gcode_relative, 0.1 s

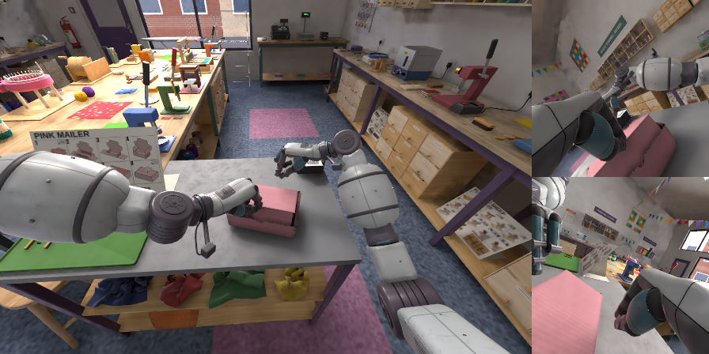R 760 -55 116, 1 47 -88, 40 81 43, 0, tips 19 49 154, 25 65 155, 9 55 93. L 577 30 143, 36 -36 -86, -60 61 -51, 0, tips 20 -51 152, 25 -63 155, 9 -56 78. Base. Head 0 42. Camera 198 1 603, 74 0 -67, 0 -100 0

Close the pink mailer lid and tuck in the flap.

T1 G91 G1 X0.1 Y-8.4 Z4.0 A0.1 B-1.2 C-3.7 S0.5
T2 G91 G1 X8.5 Y-1.9 Z-0.4 A1.1 B0.8 C-3.6 S0.0
